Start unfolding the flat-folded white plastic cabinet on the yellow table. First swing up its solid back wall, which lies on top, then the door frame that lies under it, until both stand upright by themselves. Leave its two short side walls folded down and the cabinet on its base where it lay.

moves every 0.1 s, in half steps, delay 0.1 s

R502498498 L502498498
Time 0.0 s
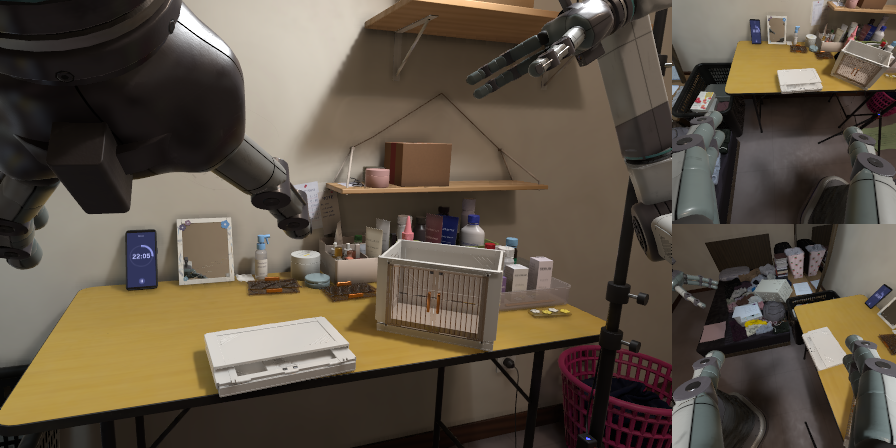C511 R556481405418555485484503599126t500425646i512574647m488574647e640534429 L477514314485559580598498520126t500575645i512426647m488426647e471540197

R496502498498504500500t500506500i500494500m500494500
R486508499494510502500t500512500i500489500m500489500
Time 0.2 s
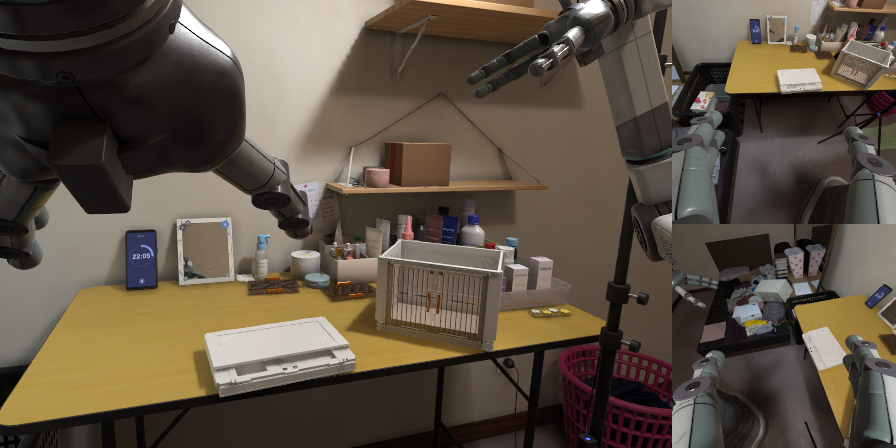C511 R556481405417554485485504599126t500425646i512574647m488574647e640534429 L477514314485559580598498520126t500575645i512426647m488426647e471540197

R476518500490516503500i500489500m500489500
R466526501486522503500t500510499i500490499m500490499
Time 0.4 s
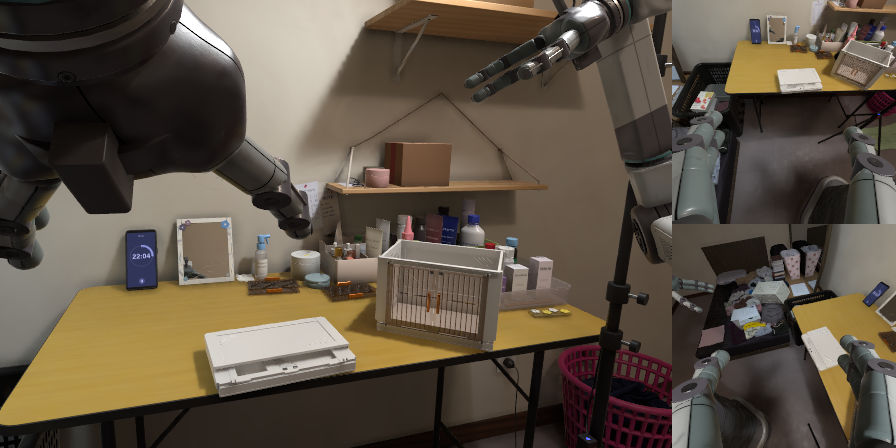C511 R554483405416553488489506599115t500433646i512566647m488566647e640535429 L477514314485559580598498520126t500575645i512426647m488426647e471540197

R460530501484528503500t500507500i500489500m500489500
R454534502482532503500t500506500i500496500m500496500
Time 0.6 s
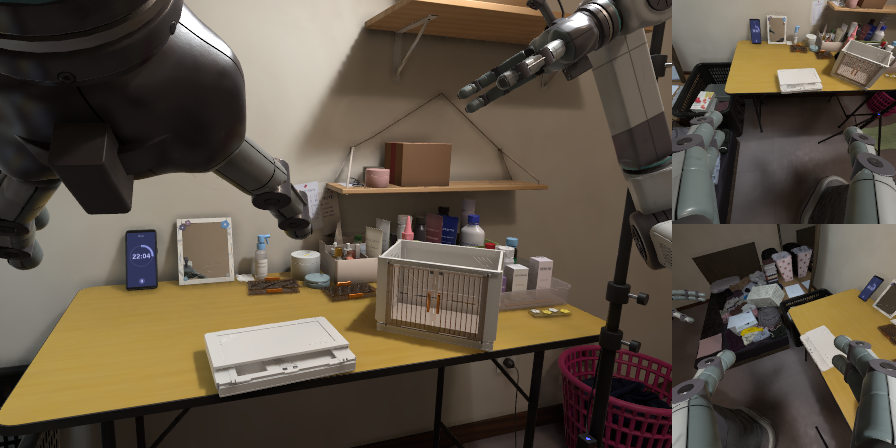C511 R550486406415552492498512599104t500439646i512560647m488560647e640537429 L477514314485559579598498520126t500575645i512426647m488426647e471540197

R452536502480532506500t500505500i500495500m500495500
R454534502480532506500t500498500
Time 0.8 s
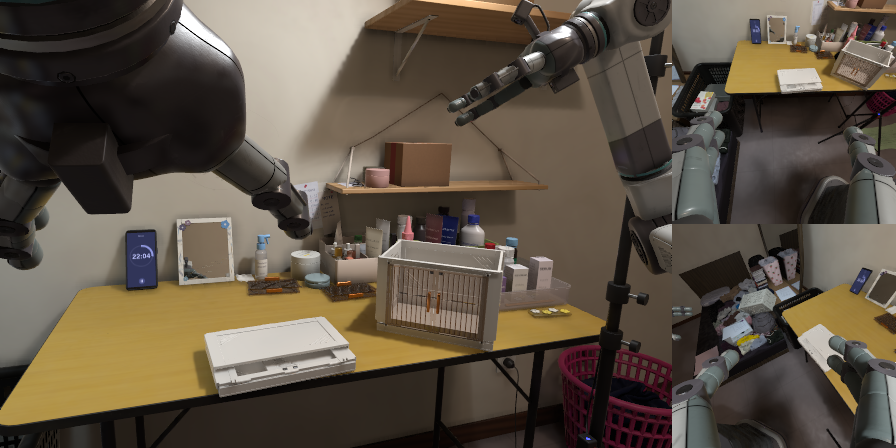C511 R544490406414551499510519598097t500442646i512556647m488556647e640539428 L477514314485559579598498520126t500575645i512426647m488426647e471540197

R454536504480532506500t500506501i500489500m500489500
R454536504480532506500t500501500i500498500m500498500
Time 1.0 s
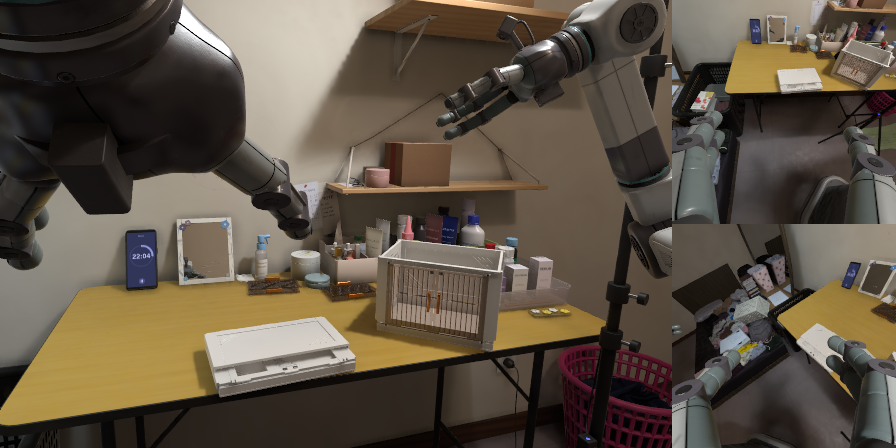C511 R539494407413549506522527594095t500442646i512554647m488554647e640540428 L477514314485559579598498520126t500575645i512426647m488426647e471540197

R452536504480532504500t500504500i500497500m500497500
R452536502482532503500t500501499i500504500m500504500
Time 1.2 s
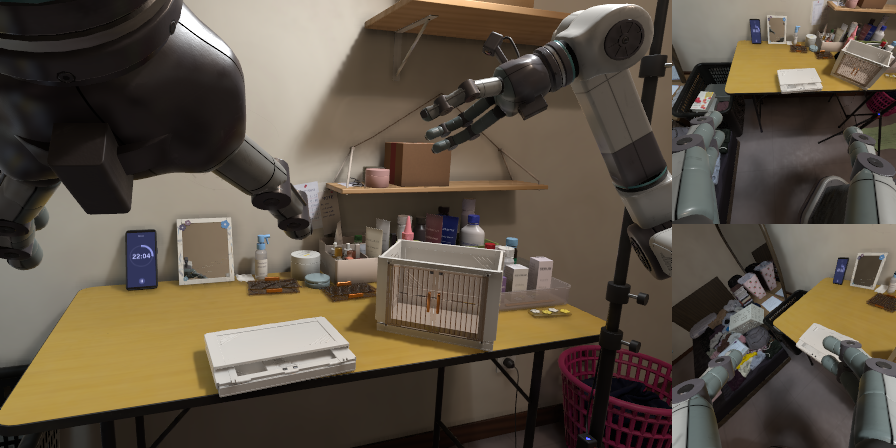C511 R534499408413548513532534588087t500445646i512550647m488550647e640541428 L477514314485559579598498520126t500575645i512426647m488426647e471540197

R454536502482532505500
R454536504480532506500
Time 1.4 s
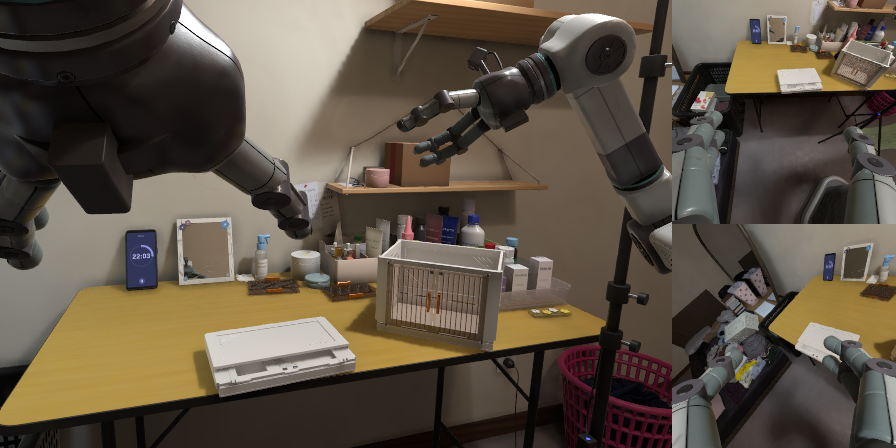C511 R528503408415548520542541581088t500446646i512551647m488551647e640538429 L477514314485559579598498520126t500575645i512426647m488426647e471540197

R454536504480532506500i500501500m500501500
R452538504480532504500
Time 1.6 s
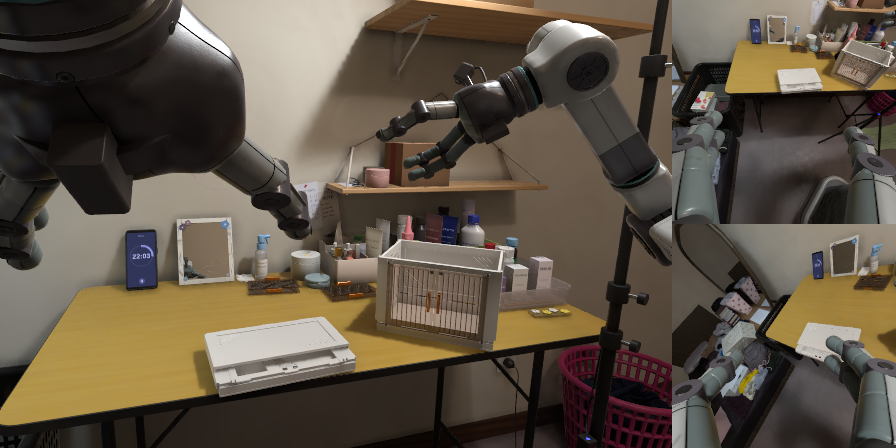C511 R523507409417549526550547572089t500446645i512553647m488553647e640535429 L477514314485559579598498520126t500575645i512426647m488426647e471540197

R454538504480532504500
R454538506482532505500
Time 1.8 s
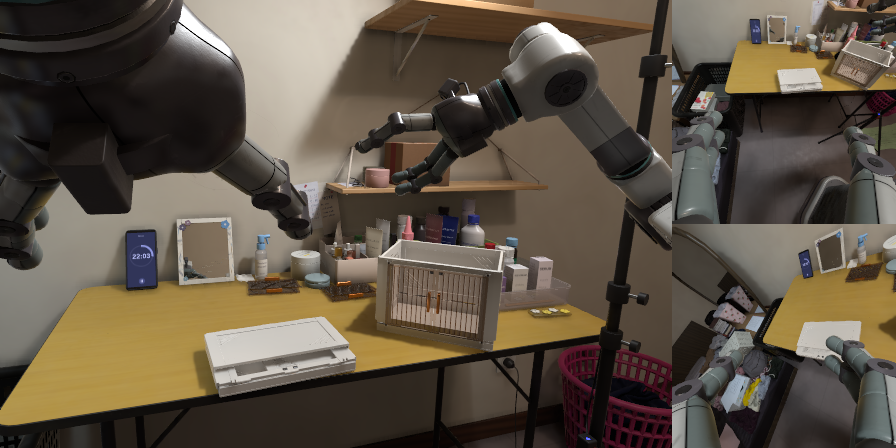C511 R517512410420550533558553562089t500446645i512553647m488553647e638528430 L477514314485559579598498520126t500575645i512426647m488426647e471540197

R454536506482532505500
R456536506480530506500
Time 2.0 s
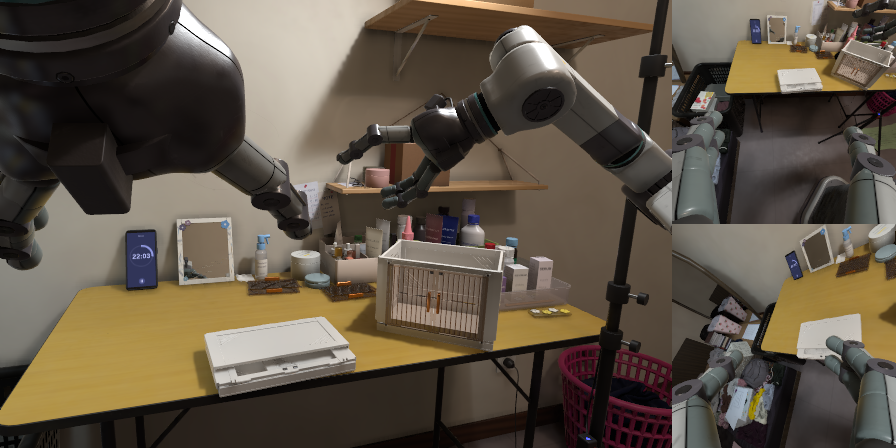C511 R512517411423551539564558551089t500446645i512553647m488553647e636520430 L477514314485559579598498520126t500575645i512426647m488426647e471540197

R454538506480532506500e450414496
R454540506480532504500
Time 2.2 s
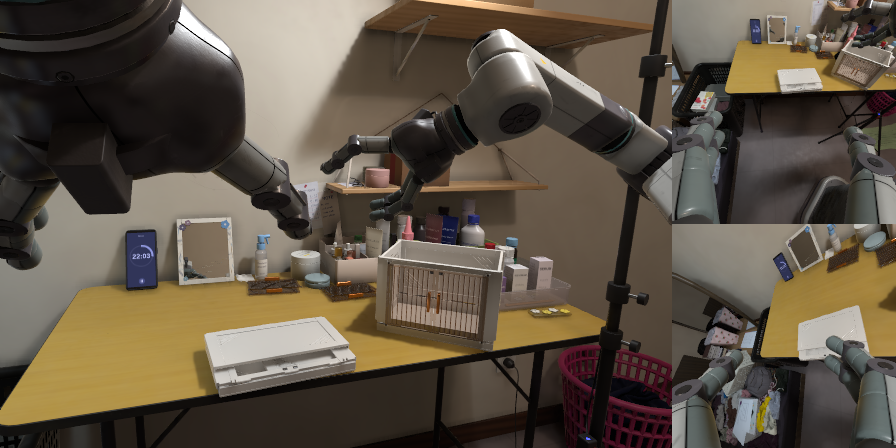C511 R507521412427552544568563538089t500446645i512553647m488553647e633510430 L477514314485559580598498520126t500575645i512426647m488426647e471539197

R454540506480532504500
R456538506480532506500
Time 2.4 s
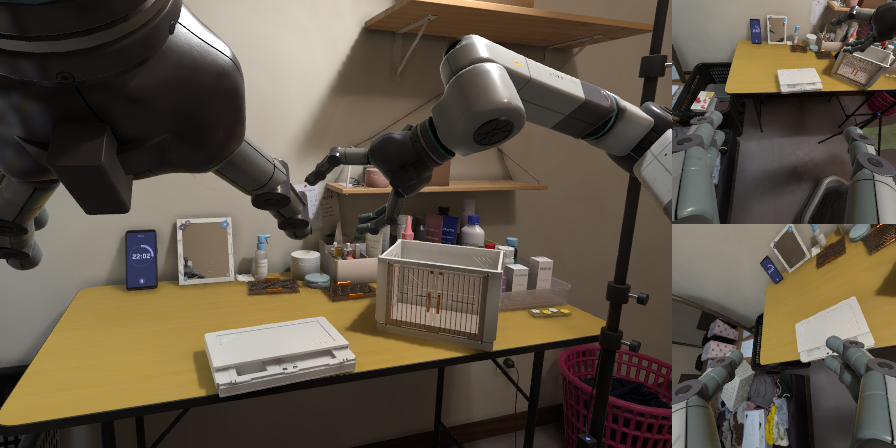C511 R502526413432555549571566525089t500446645i512553647m488553647e626501429 L477514314485559579598498520126t500575645i512426647m488426647e471540197

R456538506480532506500
R456540508480532506500
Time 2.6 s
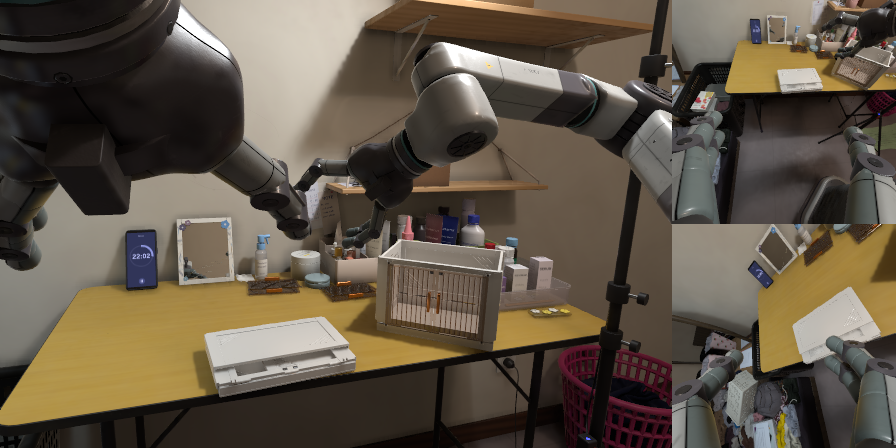C511 R497530414437558552572569511089t500446645i512553647m488553647e619493427 L477514314485559579598498520126t500575645i512426647m488426647e471539197

R455542510480532506500
R457542510480532504500
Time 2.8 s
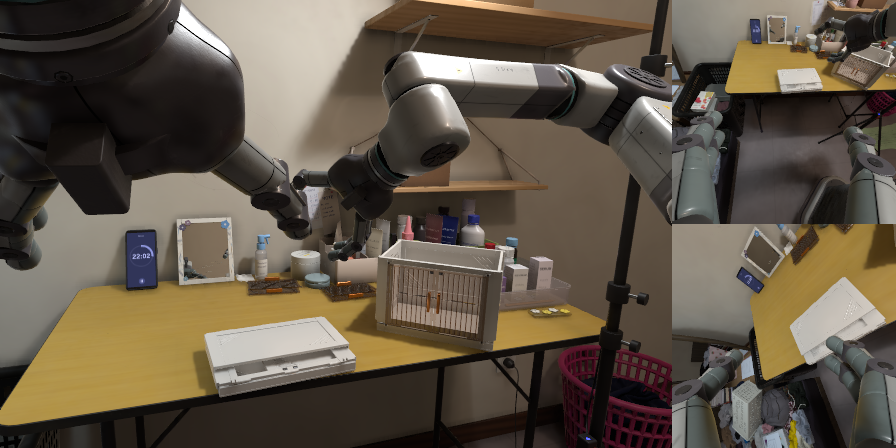C511 R492535415443561555571570497089t500446645i512553647m488553647e611488426 L477514314485559579598498520126t500575645i512426647m488426647e471539197

R459542509480532504500e419490490
R457544512480532506500
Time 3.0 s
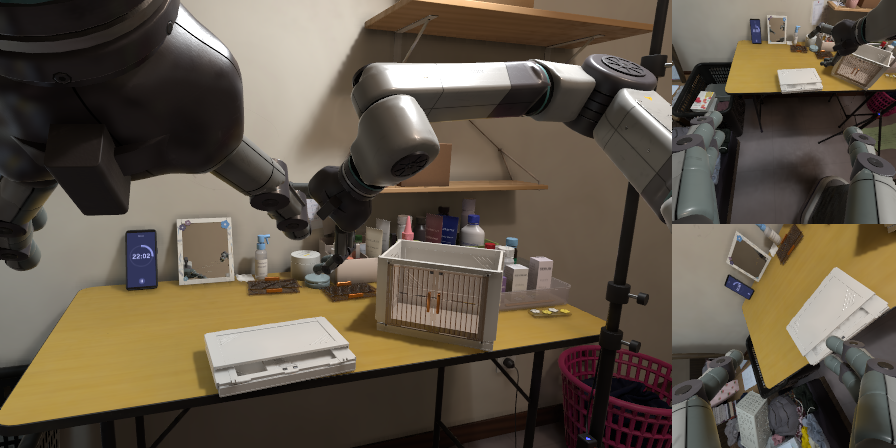C511 R488539416448563557570570486089t500446645i512553647m488553647e602485424 L477514314485559579598498520126t500575645i512426647m488426647e471539197

R459544511480530506500
R459544511482530505500
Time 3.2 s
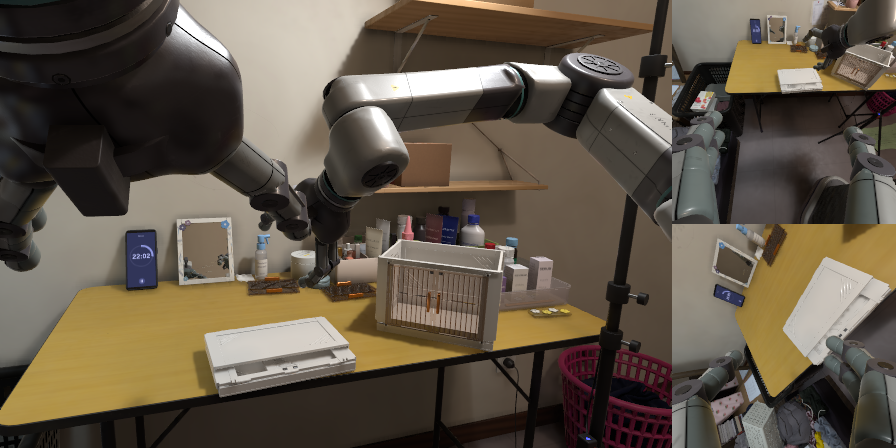C511 R482546418455568558565570469089t500446645i512553647m488553647e594485423 L476514314485559579598498520126t500575645i512426647m488426647e471540197

R461546513482532505500
R463548515480532504500e432538501
